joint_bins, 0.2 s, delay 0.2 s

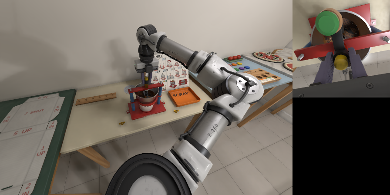R joints 52 108 -73 102 -69 102 -145, 702 26 240, 0 1 -100, 36 -93 0, 28. Torso joints 534. Camera 251 4 568, 70 4 -71, 5 -100 0

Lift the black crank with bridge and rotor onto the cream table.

127 131 131 124 131 131 127 0 128
